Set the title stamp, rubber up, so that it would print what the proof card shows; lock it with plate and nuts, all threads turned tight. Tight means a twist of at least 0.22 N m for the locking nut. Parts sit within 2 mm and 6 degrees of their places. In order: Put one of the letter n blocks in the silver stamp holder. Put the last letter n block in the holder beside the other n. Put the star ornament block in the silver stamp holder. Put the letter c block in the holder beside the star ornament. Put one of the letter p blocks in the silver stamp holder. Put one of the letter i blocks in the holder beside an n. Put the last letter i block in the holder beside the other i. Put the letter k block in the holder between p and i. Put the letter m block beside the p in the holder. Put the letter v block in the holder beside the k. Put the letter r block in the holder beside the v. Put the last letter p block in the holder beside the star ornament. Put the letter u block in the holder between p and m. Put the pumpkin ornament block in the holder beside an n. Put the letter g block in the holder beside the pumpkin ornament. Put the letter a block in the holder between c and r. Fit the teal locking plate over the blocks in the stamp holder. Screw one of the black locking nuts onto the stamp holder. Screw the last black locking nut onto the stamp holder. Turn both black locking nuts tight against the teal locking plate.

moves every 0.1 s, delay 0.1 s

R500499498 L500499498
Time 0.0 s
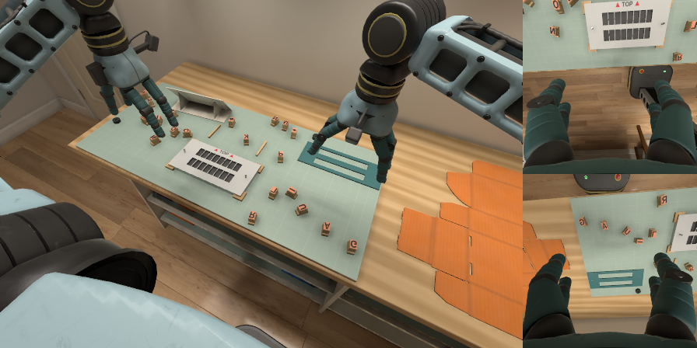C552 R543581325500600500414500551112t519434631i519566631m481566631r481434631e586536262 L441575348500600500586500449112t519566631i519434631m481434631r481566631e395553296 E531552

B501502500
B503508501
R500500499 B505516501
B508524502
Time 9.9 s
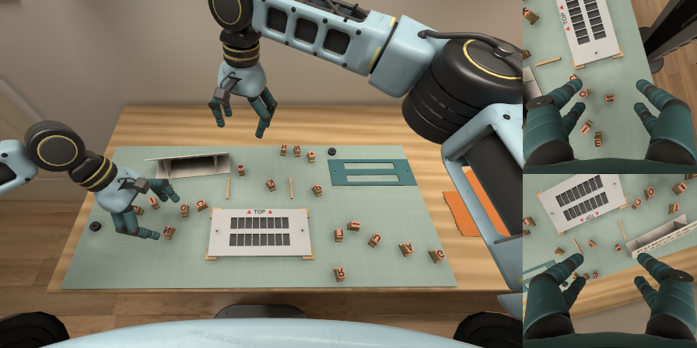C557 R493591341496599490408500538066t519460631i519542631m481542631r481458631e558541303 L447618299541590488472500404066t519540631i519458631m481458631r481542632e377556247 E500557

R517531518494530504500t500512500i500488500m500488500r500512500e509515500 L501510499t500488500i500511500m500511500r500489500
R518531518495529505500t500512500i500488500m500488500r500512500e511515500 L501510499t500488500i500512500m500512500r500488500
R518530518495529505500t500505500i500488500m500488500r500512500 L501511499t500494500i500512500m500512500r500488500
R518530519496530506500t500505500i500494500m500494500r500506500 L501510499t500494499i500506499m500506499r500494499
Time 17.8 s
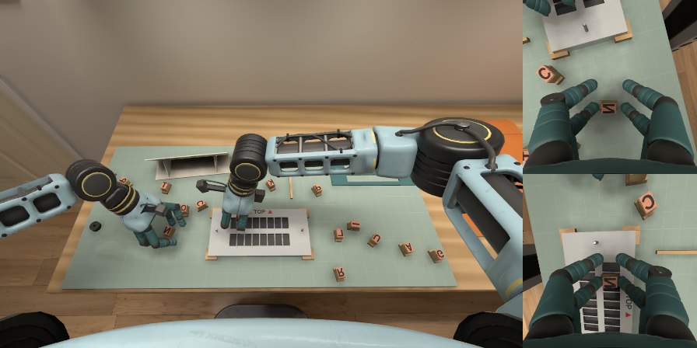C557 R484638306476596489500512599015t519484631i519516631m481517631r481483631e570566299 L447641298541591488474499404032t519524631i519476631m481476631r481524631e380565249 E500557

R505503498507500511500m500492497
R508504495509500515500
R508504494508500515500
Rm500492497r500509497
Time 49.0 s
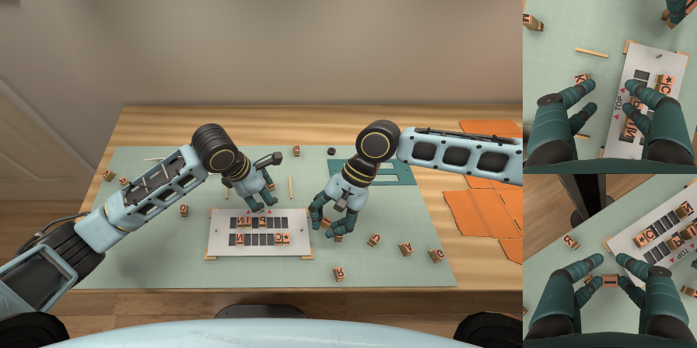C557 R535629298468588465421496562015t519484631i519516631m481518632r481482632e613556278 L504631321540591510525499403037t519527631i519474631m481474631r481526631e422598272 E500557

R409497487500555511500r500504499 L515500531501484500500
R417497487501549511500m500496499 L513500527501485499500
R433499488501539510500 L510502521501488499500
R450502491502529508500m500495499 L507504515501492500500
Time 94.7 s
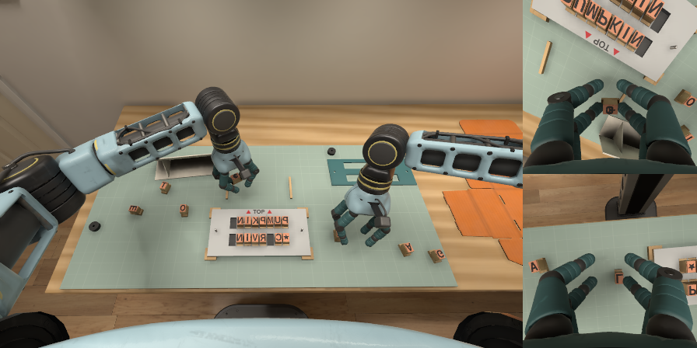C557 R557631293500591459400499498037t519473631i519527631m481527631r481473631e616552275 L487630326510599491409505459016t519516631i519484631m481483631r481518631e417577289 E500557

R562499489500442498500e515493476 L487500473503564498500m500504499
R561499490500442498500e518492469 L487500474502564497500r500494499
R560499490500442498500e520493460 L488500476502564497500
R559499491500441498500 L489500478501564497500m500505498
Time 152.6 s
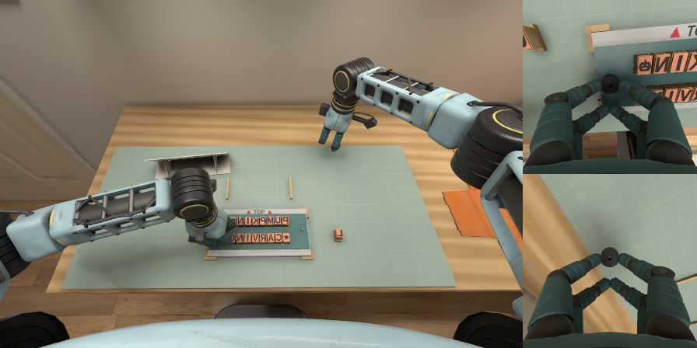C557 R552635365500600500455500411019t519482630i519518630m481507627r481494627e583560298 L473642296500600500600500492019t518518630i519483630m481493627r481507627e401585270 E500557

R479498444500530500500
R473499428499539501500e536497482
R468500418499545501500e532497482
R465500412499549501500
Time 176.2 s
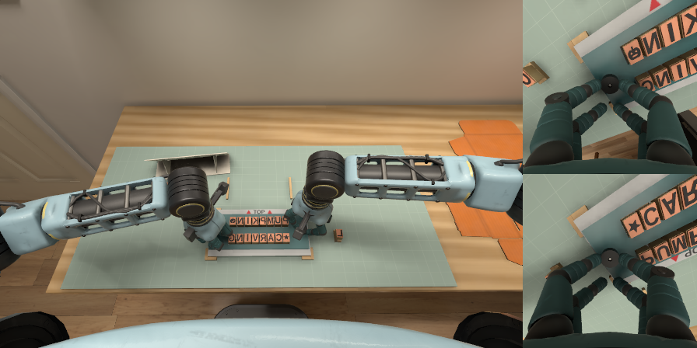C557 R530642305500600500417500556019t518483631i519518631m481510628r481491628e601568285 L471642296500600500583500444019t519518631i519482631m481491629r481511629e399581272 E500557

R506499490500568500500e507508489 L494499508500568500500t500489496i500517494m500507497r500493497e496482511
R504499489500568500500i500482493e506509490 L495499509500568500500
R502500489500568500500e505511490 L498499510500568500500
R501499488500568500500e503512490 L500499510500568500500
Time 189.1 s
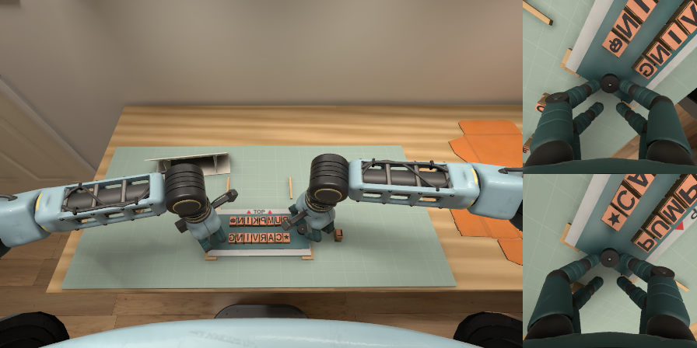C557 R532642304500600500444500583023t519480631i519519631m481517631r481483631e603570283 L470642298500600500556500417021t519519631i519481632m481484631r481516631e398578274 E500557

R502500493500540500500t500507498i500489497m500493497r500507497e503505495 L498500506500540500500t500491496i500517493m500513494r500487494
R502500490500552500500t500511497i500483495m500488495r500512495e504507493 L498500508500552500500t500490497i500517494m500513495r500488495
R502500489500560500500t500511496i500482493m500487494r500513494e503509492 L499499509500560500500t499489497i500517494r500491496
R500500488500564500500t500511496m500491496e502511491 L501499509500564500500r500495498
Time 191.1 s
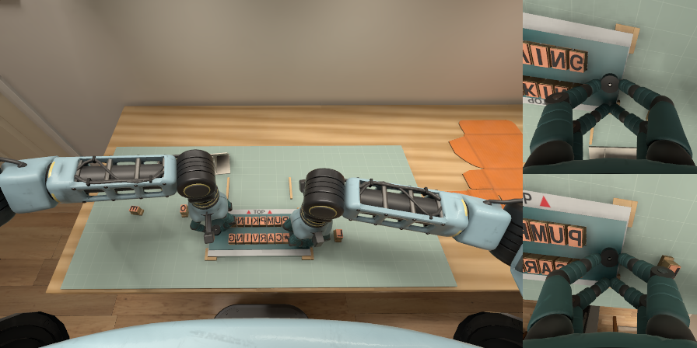C557 R528642296500600500599500516020t519482631i519518631m481507627r481493627e602582275 L473642305500600500401500483020t519518630i519482631m481493627r481507627e402568284 E500557

R509498504500437500500m500504500e507481508 L492498493501438500500
R508499506500433500500 L492500492500433500500
R507500508499432500500t500501500m500507502r500493502 L493500491500432500500t500499500m500492502r500507502
R505500509500431500500t500501500m500509503r500491503 L495500490500432500500t500500501m500491503r500509503
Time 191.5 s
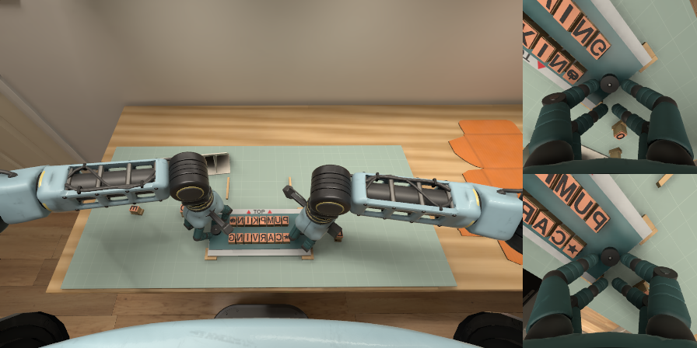C557 R531642298500600501562499579028t519478631i519522631m481511627r481489627e604577278 L470641303500600500439500421028t519522630i519478631m481490627r481511627e399570280 E500557

R503500510500431500500t499500500m500509503r500491503 L497500489500432500500m500490503r500509503e496509490
R501499510500431499500m500507502r500493502 L499500488500431500500m500493502r500507502
R499499510500431499500e495487512 L501500489501431500500
R497499510500435500500m500503501r500497501e494487512 L503500489501435500500m500497501r500503501
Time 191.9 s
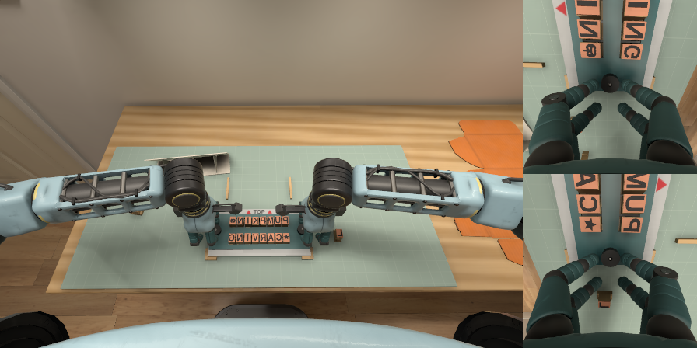C557 R532642301500600500497500600027t518478631i519522631m481519630r481481630e605573280 L469641300500600500503500400028t519522631i519478631m481481630r481519630e398574276 E500557

R497501506500453500500e495491509 L503501492500453500500
R499502503 L502502495
hold
hold
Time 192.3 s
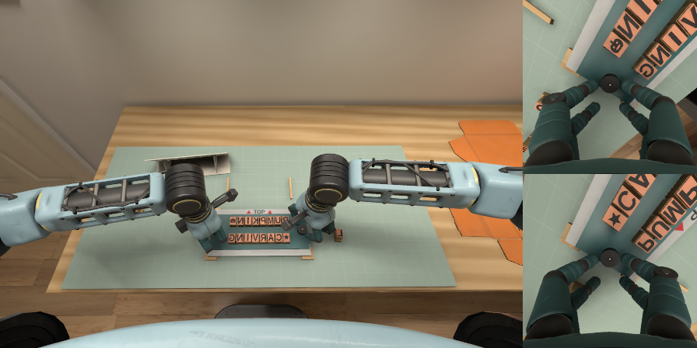C557 R532642304500600500441500581028t518478631i519522631m481522631r481478631e603569283 L470642298500600500559500419028t519522631i519478631m481478631r481522631e398577274 E500557

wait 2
R500500499t500504500i500495500m500495500r500505500 Lt500494500i500505500m500506500r500495500
R500500499500501500500 L500500499501501500500
R500500499500503500500i500495500m500495500r500505500 L500500500501503501500t500494500i500505500r500495500
R501500498500507500500t500504500i500500499m500495500r500505500 L499500500501507501500t500498500i500501500
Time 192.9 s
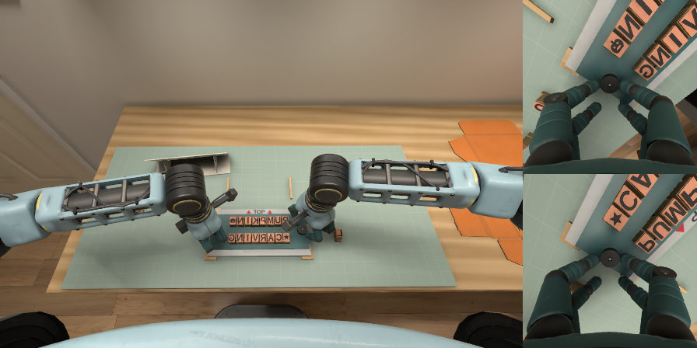C557 R532642304500600500441500580023t518481631i519520631m481519631r481481631e603569283 L470642298500600500559500420022t519519632i519480631m481481631r481519631e398578274 E500557

R501500497500515500500t500503499i500494498m500495498r500505498 L498500502500515500500t500495498i500507498m500506498r500494498
R502500495500526500500t500506498i500488496m500490496r500510496 L498501503500526500500t500491496i500514495m500511495r500489496
R502500493500540500500t500509497i500482494m500487494r500513494 L497501506500540500500t500488495i500518493m500515494r500486494
R502500491500553500500 L497500508500553501500m500511495
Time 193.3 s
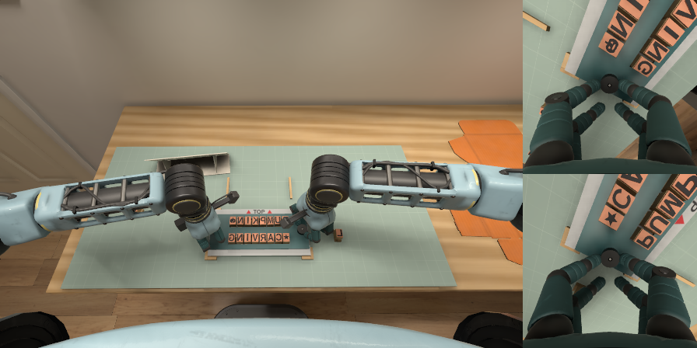C557 R532642303500600500453500588021t518482631i519519631m481513630r481487630e603570283 L470642298500600500547500412020t519518631i519481631m481488630r481513630e398577274 E500557

R501500489500560500500t501510497i500482494m500492497r500508497e503509492 L499500509500560500500t500488496i500517493m500507497r500493497e502487511
R499500489500564500500 L500500510500564500500
R498500489500565500500 L502500510500565500500
R496500489500565500500 L504500509500565500500
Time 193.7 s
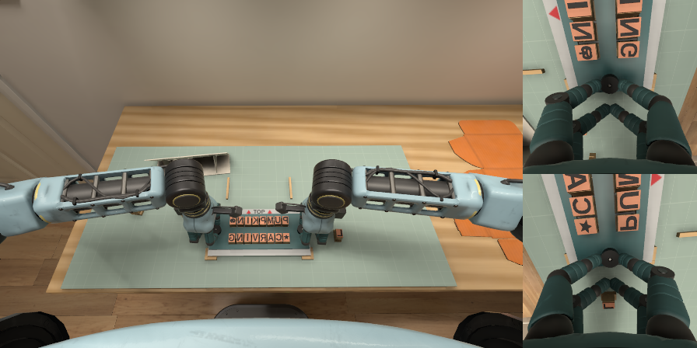C557 R532642301500600500506500600019t518483630i519518631m481506627r481494627e604573280 L469642301500600500494500400019t519517631i519482631m481494627r481507627e398573277 E500557

R494500490500565500500 L506500508500565501500
R492500492500565500500e494515495 L508500507500565501500
R491501494500566500500e493514496 L509500505500565500500
R491501495500562500500 L509500504500562500500
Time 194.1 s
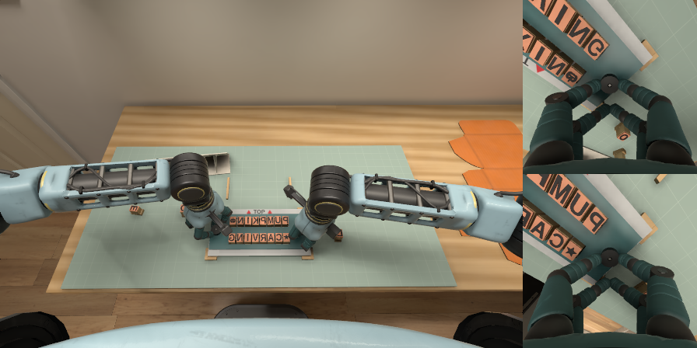C557 R531642297500600500579500562019t519483631i519518631m481506627r481494627e604579277 L471642304500600500421500438019t519517631i519482631m481494627r481507627e400570281 E500557

R493500497500545500500 L507500502500545500500
hold
hold
hold
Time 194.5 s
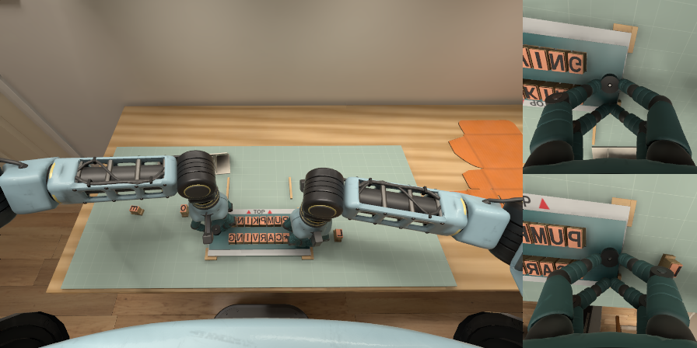C557 R528642296500600500599500510019t519483631i519518631m481506627r481494627e601582276 L473642305500600500401500489019t519517631i519482631m481494627r481507627e402569284 E500557

hold
hold
R502499499500492500500t500505498i500491497m500497499r500503499 L499498499500492500500t500494498i500509497m500502499r500497499
R503498500500481500500t500499500i500499500m500499500r500499500 L497497499500481500500t500499500i500499500m500499500r500500501e497498499
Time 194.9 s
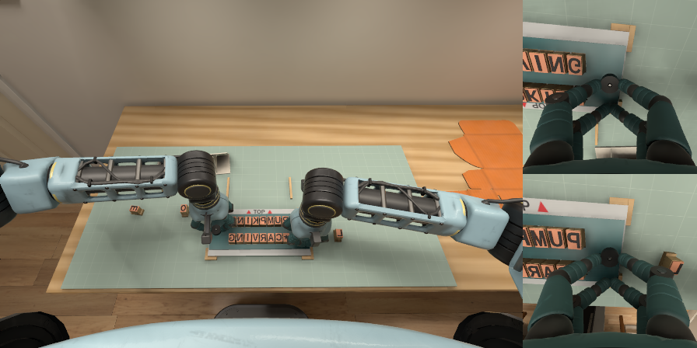C557 R528642296500600500600500509019t519482631i519518631m481506627r481494627e601583276 L473642305500600500400500491019t519517631i519482631m481494627r481507627e402569284 E500557

R506498501500464500500t500498500i500502500m500502500r500498500 L494497498500464500500t500502500i500498500m500498500r500502500
R508498502500448500500t500496500i500504500m500504500r500496500 L492498496500448500500t500504500i500496500m500496500r500504500
R509498504500438500500t500496500i500504500m500505500r500496500e507482507 L492499493500438500500t500504500i500496500m500496500r500505500
R508499506500433500500e506481508 L492500491501433500500
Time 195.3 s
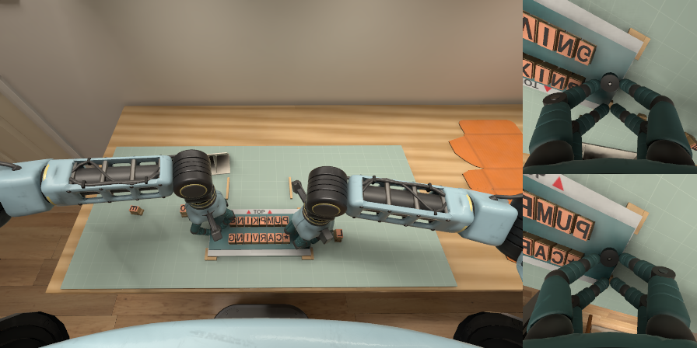C557 R530642297500600500587500550025t519479631i519520631m481509628r481491628e603580276 L471641304500600500413500450025t519521631i519479631m481491627r481509628e401569282 E500557

R507499508500432500500t499500500i500501500m500508502r500492502e504482508 L493500491501432500500t500501500i500500499m500493502r500507501
R505500509500432500500t500501500m500509502r500491502e502485508 L495500490501431500500i500501500m500491503r500508502
R503500510500431500500m500509502r500491502e500486509 L497500489500431500500i500501500m500491503r500508502
R501500510500431500500m500506502r500494502e498487510 L499499488500431500500t499500500m500493502r500506502
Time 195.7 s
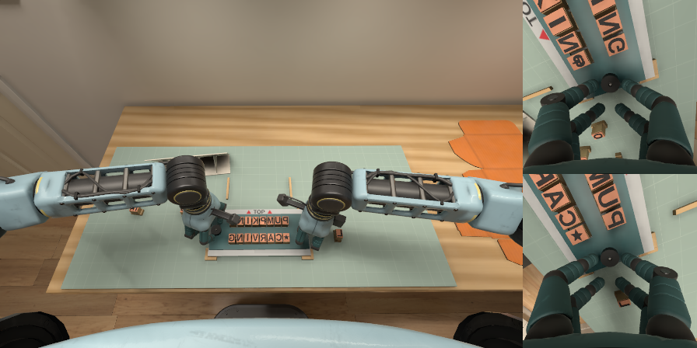C557 R532642300500600500527500596028t519478631i519522632m481517629r481483629e605574279 L469642302500600500474500404028t519522631i519478631m481484629r481517629e398572278 E500557

R499499509500431500500m500504501e495488511 L502499488500431500500
R497499509500435500500t500499500r500498501e495489511 L503500489501435500500m500497501r500503501
R497500506500453500500m500502501 L503501492501454500500
R499502503r500499500 L501502495500475500500
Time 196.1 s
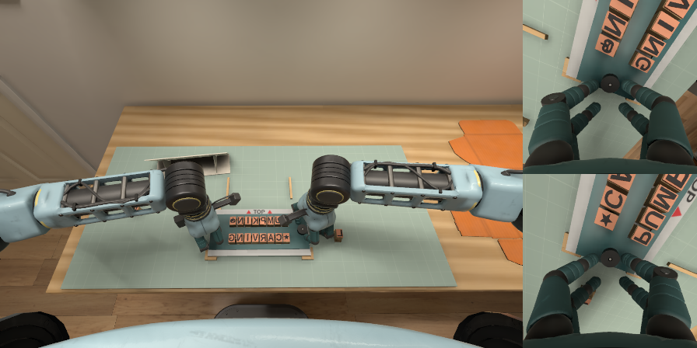C557 R532642302500600500460500591028t519478631i519522632m481521630r481479631e604570282 L470641299500600500541500409028t518522631i519478631m481479631r481521631e398576275 E500557

L501502498
L501501499500497500500
hold
L500500499
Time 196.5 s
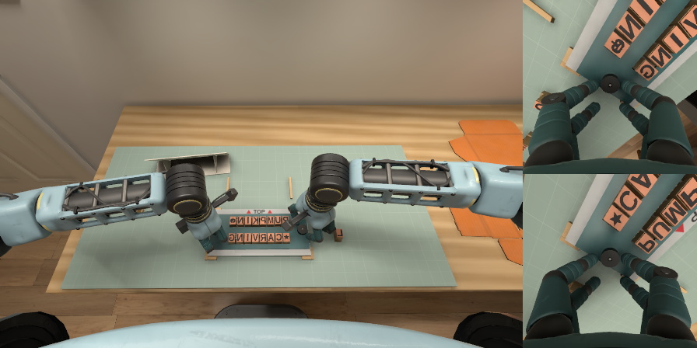C557 R532642304500600500440500580029t519477631i519522631m481523631r481478631e603569283 L470642298500600500560500420028t518522631i519478631m481478631r481522631e398577274 E500557

hold
Ri500500499
Rt500504500i500494499m500494499r500504500 Lt500495500i500504500m500505500r500496500
R500500499i500495500m500494500 L500500499500501500500
R500500499499502500500t500504500r500504500 L500500499500503500500t500495500i500504500m500505500r500496500
R500500499499504500500t500504500i500501500m500495500r500504500 L499500500500504500500t500499500i500501500m500505500r500496500
R501500498500511500500t500504500r500504500 L499500501500510500500i500499500r500496500
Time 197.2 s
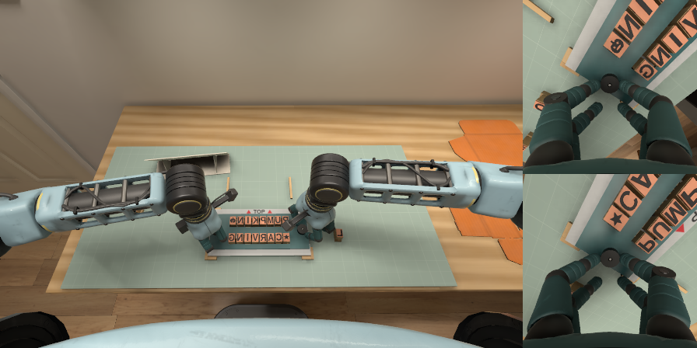C557 R532642304500600500441500581023t519481631i519519631m481518631r481481631e603569283 L470642298500600500559500419022t518519631i519480631m481482631r481519631e398577274 E500557

R502500497500520499500t500501500i500496499m500497499r500502500 L498500502500520500500t500496499i500504499m500504499r500497499
R502500495500533499500t500505498i500488497m500492497r500507498 L498500504500533500500t500492497i500511497m500508496r500492497
R502500492500547500500t500508496i500482494m500487494r500512495 L497500507500547500500t500488496i500517494m500514494r500487495e499489507
R501500490500557500500i500485495 L498500509500557500500i500517494r500488495e500487509
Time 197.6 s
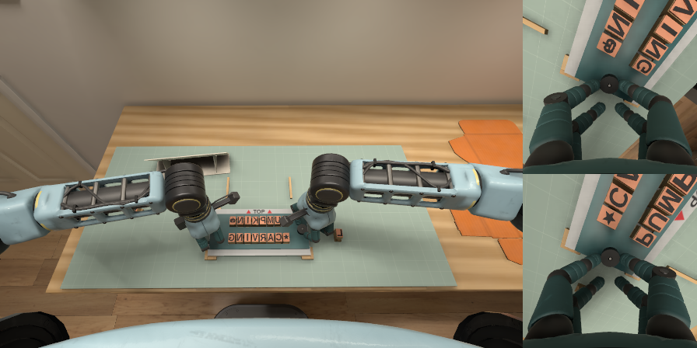C557 R532642303500600499458501591021t519482631i519519631m481514630r481485630e603570283 L469642298500600500542500409021t518518631i519481631m481487630r481514630e398576275 E500557

R500500489501562500500t500510496i500485494m500492496r500508496 L499500510500563500500t500488496i500517494m500509496r500491496e502487510
R498500489500564500500i500484494m500495498 L501500510500565500500e503488511
R496500489500565500500 L503500509500565500500m500505498r500495498e505489512
R494500490500566500500 L505500508500565500500
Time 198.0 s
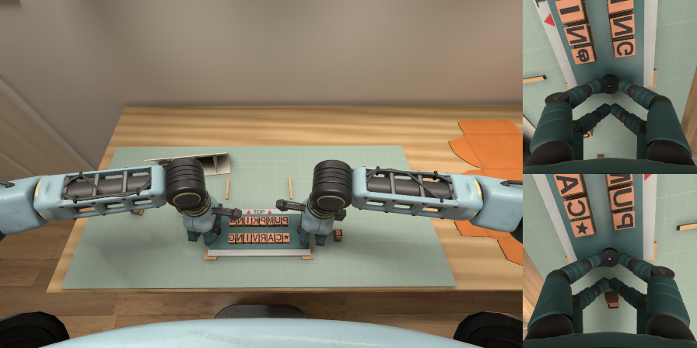C557 R532642300500600500524500597019t518482630i519518631m481506627r481493627e604574279 L469642302500600500475500403019t519517631i519482631m481495627r481507627e398573278 E500557

R493500491500566500500 L507500508500565500500
R491500493500565500500e493515495 L508500506500565500500
R491500494500565500500e492515496 L509500504500565500500
R492500496500554500500e492512497 L508500503500554500500
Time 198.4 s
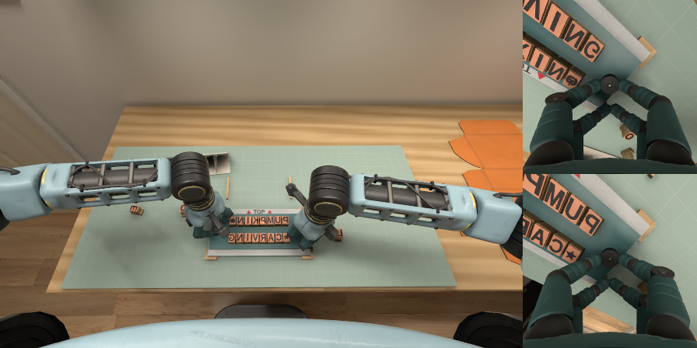C557 R530642297500600500584500554019t518482630i519518631m481505627r481493627e603579277 L471642304500600500416500446019t519517631i519482631m481495627r481507628e400570282 E500557

R495500497500534500500 L505500501501535500500
R498500498500516500500
hold
R500500499 L500500500500501500500
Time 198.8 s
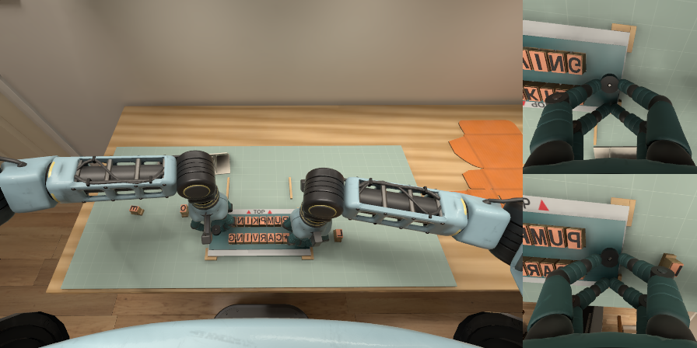C557 R528642296500600500599500511019t518482630i519518631m481505627r481493627e602582276 L473642305500600500401500490019t519517631i519482631m481495627r481507628e402568284 E500557

hold
hold
R501498499500492500500t500507498i499488496m500497499r500503499 L499499499500491500500t500491497i500513495m500504498r500496498
R503497500500481500500t500502500i500496499m500499500r500501500 L497497499500481500500t500497499i500504498m500501499r500499499
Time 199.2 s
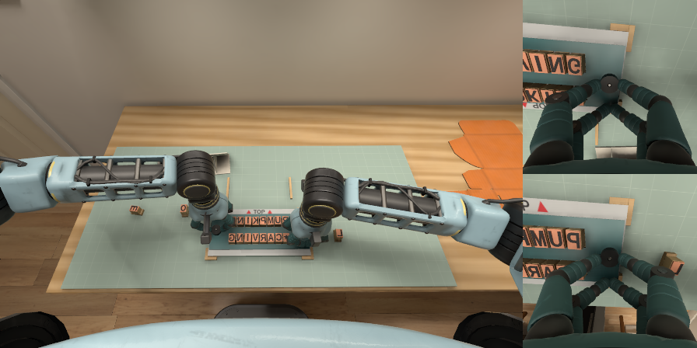C557 R528643296500600500600500508019t518482630i519518631m481505627r481493627e602583276 L473642305500600500400500492019t519517631i519482631m481495627r481507628e402568284 E500557

R506497501500463500500t500499500i500501500m500501500r500499500 L495497498500463500500t500501500i500499500m500499500r500501500
R508498502500448500500t500497500i500503500m500503500r500497500 L493498496500448500500t500503500i500497500m500497500r500503500
R509498505500438500500t500497500i500503500m500504500r500497500e507483507 L492499493500438500500t500504500i500495500m500495501r500505501e492506490
R508499506500434500500m500503500r500497500e506482508 L492500492500433500500i500496500m500496500r500504500e492506490
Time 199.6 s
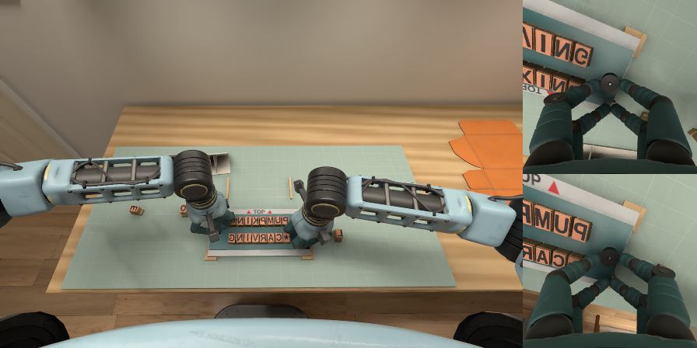C557 R530642296500600500591500542023t518480631i519520631m481507627r481491628e603580276 L472642305500600500409500459023t519520631i519480631m481493627r481509628e401569282 E500557

R507499508500432500500t500501500m500503501r500497501e504482509 L493500490500432500500i500499500m500495501r500505501
R505500509500431500500t500501500m500509502r500493502e502484509 L495499490500431500500m500491502r500507502
R503500510500431500500t500499500m500510503r500491502 L497499489500431500500m500490502r500508502
R501499510500431500500m500510503r500492503 L499500488500431500500m500491502r500507502
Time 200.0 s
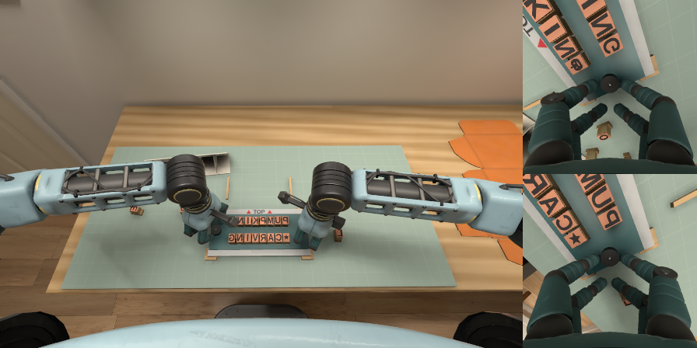C557 R532642299500600500536500593026t518480631i519522631m481511628r481487628e604574279 L469642302500600500464500407029t519522631i519477631m481488628r481514629e398571279 E500557

R498499510500431500500m500507502r500494502 L501500488500432500500m500494502
R497500509500435500500 L503500489500435500500r500503501
R497501506500453500500 L503501492500453500500m500498501
R499502503r500498500 L502502495
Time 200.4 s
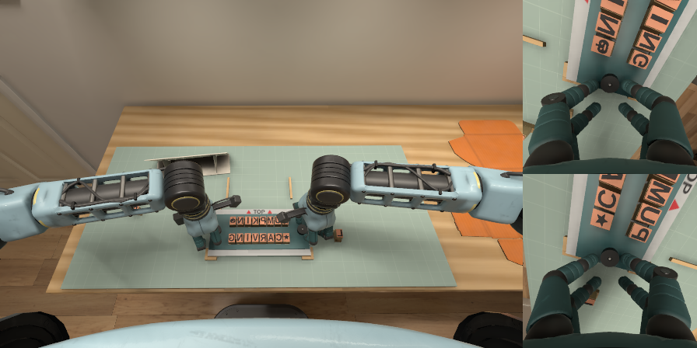C557 R532642302500600500468500595028t518478631i519522631m481520631r481480631e604571282 L469642299500600500532500405028t519522631i519478631m481479631r481521630e398576275 E500557

Rm500501500
Rr500499500 L500501499
hold
Ri500501500
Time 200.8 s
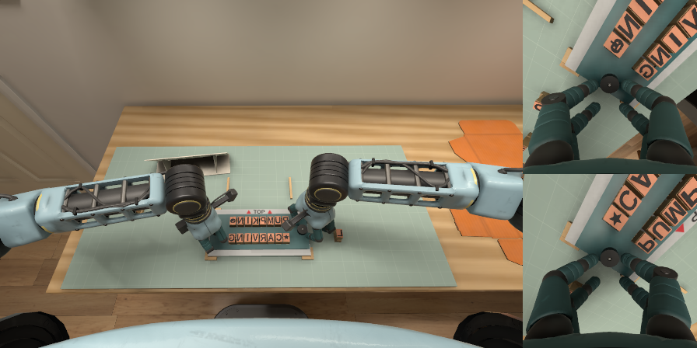C557 R532642304500600500440500580028t518478631i519522631m481522631r481478631e603570283 L470642298500600500560500420028t519522631i519478631m481478631r481522631e398578274 E500557

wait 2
Rt500509500i500495500m500496500r500505500 Lt500495500i500505500m500505500r500496500
L500500499501500501500
Rt500504500m500496500r500505500 Lt500495500m500505500r500496500
R499501499t500498500i500499500m500496500r500505500 Li500501500m500505500r500496500
Rm500496500r500505500 Lt499500500i500500499m500504500r500496500
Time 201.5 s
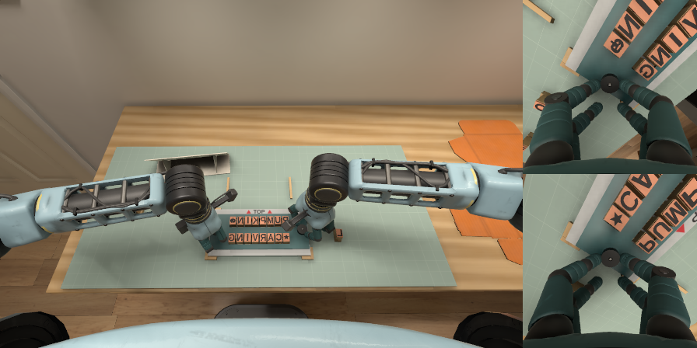C557 R532642304500600500440500580021t518482631i519520631m481519631r481481631e603570283 L470642298500600500559500420022t519519631i519481631m481482631r481519631e398578274 E500557

Rm500496500 Lr500496500
Rt500506499i500492498m500494498r500506498 Lt500490497i500515495m500513495r500488496
Rt500516494i500478491m500481491r500519490 Lt500480491i500529487m500525486r500476487
R500500499t500524489i500466482m500470482r500530481 Lt500474487i500537479m500532479r500469480
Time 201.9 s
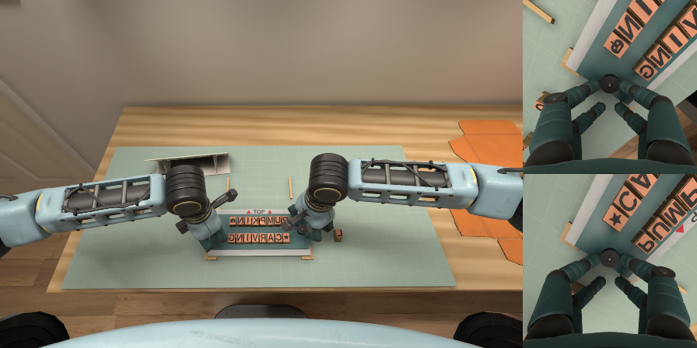C557 R531642304500600500440500580022t518481631i519519631m481515631r481486631e603570283 L470642298500600501559501420022t518519631i519480631m481486631r481514631e398578274 E500557

Rt500525487i500464479m500473482r500528481 Lt500476489i500534481m500523485r500477485
R500500499t500524488i500465480m500477485r500523485 Lt500477489m500521486r500479486
Rt500522490i500466481m500479487r500521487 Lt500478490i500533482m500520487r500479487
R500500499500505500500t500524488i500464479m500477485r500523485 L499500500500505500500t500476489i500536480m500523485r500477485
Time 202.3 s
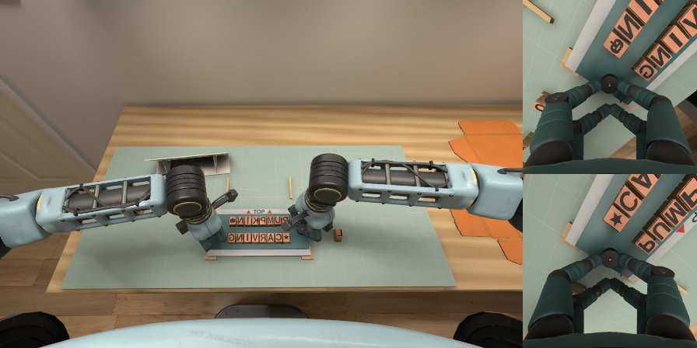C557 R531642304500600500440500580018t518484630i519518631m481506627r481496626e603570283 L470642298500600501559501420017t518516630i519482630m481496627r481506627e398578274 E500557

R501500497500515500500e501499500 L498500502500515500500t500476488i500536479m500523484
R502500496500524500500 L497500503500524500500r500476484e498491505
R502500495500529500500 L497500504500530500500i500536479
R502500495499531500500 L497500505500532500500
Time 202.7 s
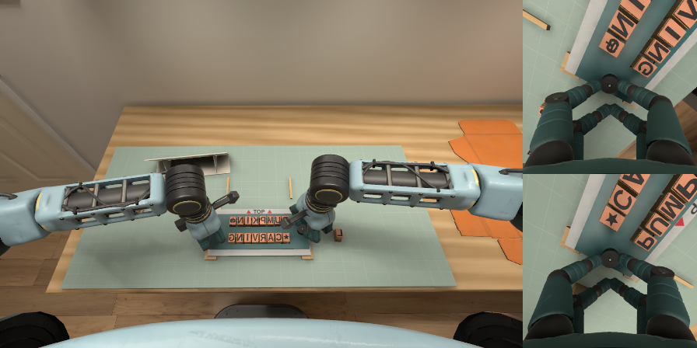C557 R532642303500600500451500587018t518484630i519517631m481506627r481496627e603570283 L470642298500600501548501412017t518516630i519483630m481496627r481506627e398577275 E500557

R501500495499532500500 L498500505499533500500
R501500494500532500500 L498500505499533500500
R500500494500532499500 L499500505500533500500
R500500495500526500500 L499500504500527500500
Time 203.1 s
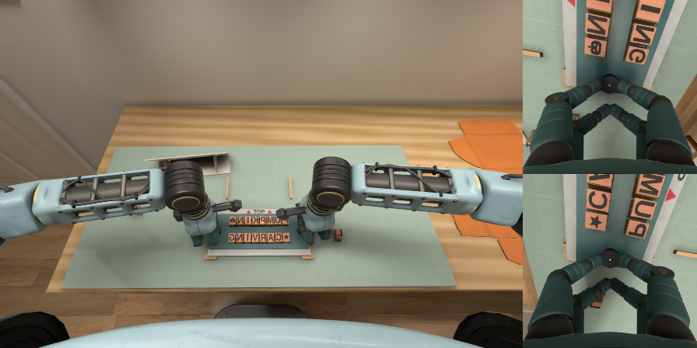C557 R532642302500600500481500598018t518484630i519517631m481506627r481496627e604572281 L469642300500600500517500401017t518516630i519483630m481496627r481506627e397574276 E500557

R500500497500517500500
hold
hold
hold
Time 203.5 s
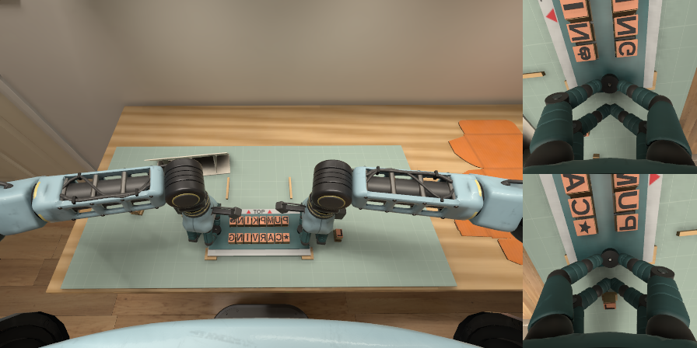C557 R532642300500600500509500600018t518484630i519517631m481506627r481496627e605573280 L469642301500600500489500401017t518516630i519483630m481496627r481506627e398573277 E500557

hold
R500500498499510500500 L500500502500510500500
R500500496499520500500 L500500503500520500500
R499500495499527500500 L501500504500527501500
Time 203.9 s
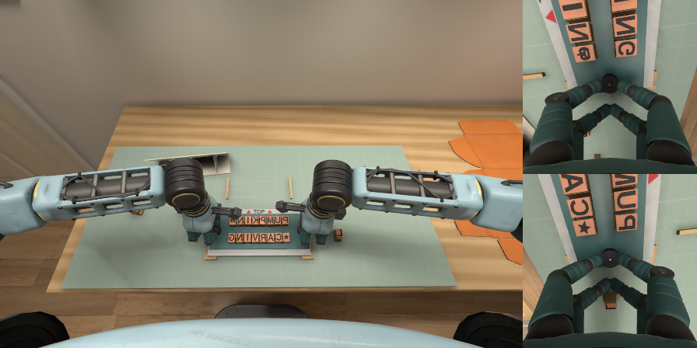C557 R532642300500600500510500600018t518484630i519517631m481506627r481496627e605573280 L469642301500600500488500401017t518516630i519483630m481496627r481506627e398573277 E500557

R499500495500530500500 L501500505500530501500
R498500495500530500500e499504498 L502500504500531500500
R498500495500531500500 L502500504500531500500
R497500495500531500500 L502500504500531500500
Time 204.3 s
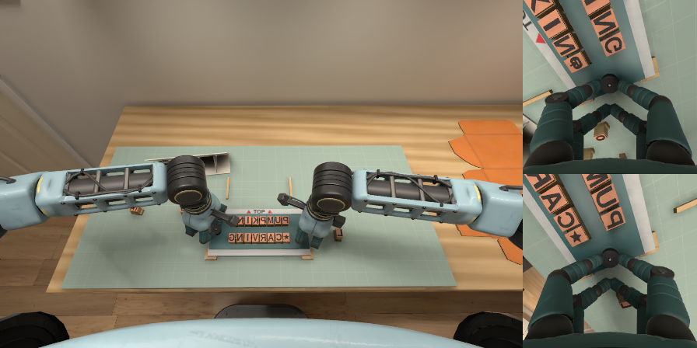C557 R532642299500600500543500590017t518484630i519517631m481506627r481496627e605576278 L469642303500600500455500411017t518516630i519483630m481496627r481506627e399572279 E500557

R497500495499529500500 L502500504500529500500e504493507
R498500497499521500500 L502500502500521500500
R499500498
hold
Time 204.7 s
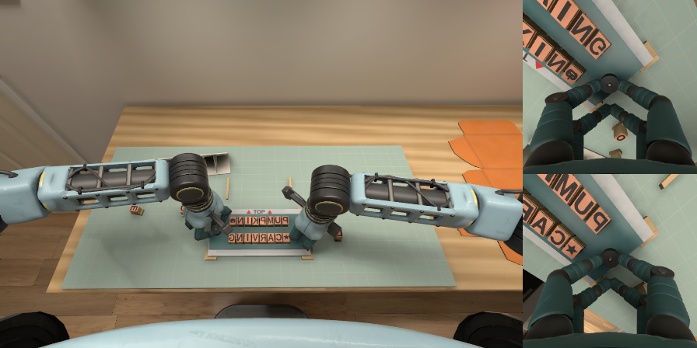C557 R531643298500600500569500572017t518484630i519517631m481506627r481496627e604577278 L470643304500600500429500430017t519516630i519483630m481496627r481506627e399570281 E500557

L500500500
hold
hold
R500500498500508500500 L501500501500507501500
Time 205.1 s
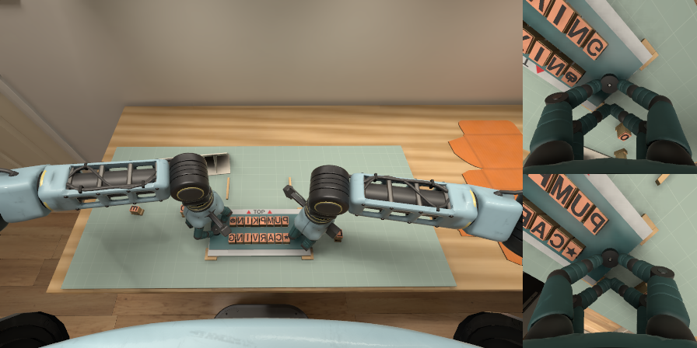C557 R531643298500600500572500570017t518484630i519517631m481506627r481496627e604578278 L470643304500600500427500432017t519516630i519483630m481496627r481506627e400570281 E500557

R499500497500515500500 L502500501500514501500
R498500497500520500500 L503500502500520500500
R497500497500522500500t501524489i499464478 L503500502500521500500
R497500497500523500500 L503500501500522500500
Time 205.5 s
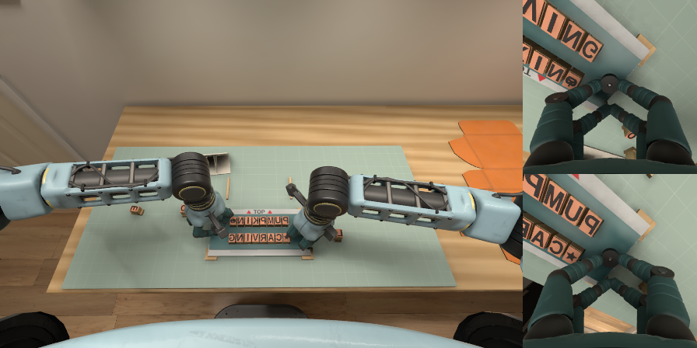C557 R530643297500600500582500558017t518484630i519517631m481506627r481496627e604579277 L471643304500600500417500444017t519516630i519483630m481496627r481506627e400570282 E500557

R497500497500522500500 L503500501500521500500
R498500498500516500500 L502500501500515500500
Li501537478
hold
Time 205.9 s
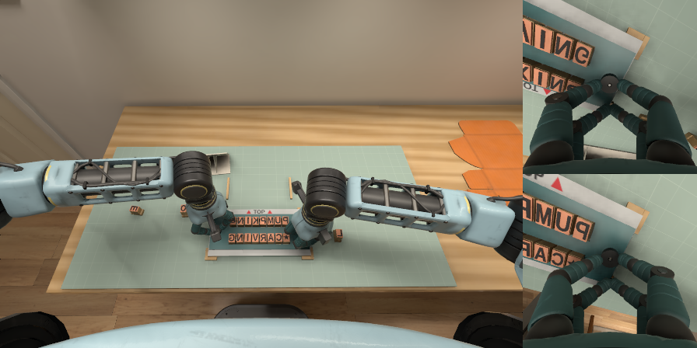C557 R529643297500600500592499539017t518484630i519517631m481506627r481496627e603581276 L472643305500600500407500462017t519516630i519483630m481496627r481506627e401569283 E500557

L501500500501502501500
hold
hold
hold
